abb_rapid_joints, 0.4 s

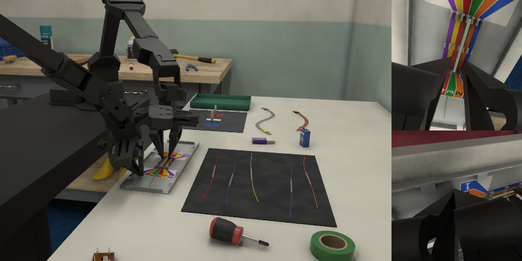R joints 58 32 96 1 25 46, 345 -14 16, 23 38 -89, -24 91 33, 0. L joints 50 37 80 1 63 139, 373 89 20, -1 0 -100, -100 2 1, 14. Camera 595 -742 347, -17 94 -30, 98 18 1
T_ROB_R: MoveAbsJ [57.9,32.1,95.9,0.6,25.4,46.1], vmax, fine, tool0;
T_ROB_R: g_MoveTo 0.0;
T_ROB_L: MoveAbsJ [50.3,37.2,80.5,0.6,62.8,138.6], vmax, fine, tool0;
T_ROB_L: g_MoveTo 14.2;

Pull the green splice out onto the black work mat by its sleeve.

T_ROB_L: MoveAbsJ [50.1,37.6,80.6,0.6,62.3,138.4], vmax, fine, tool0;
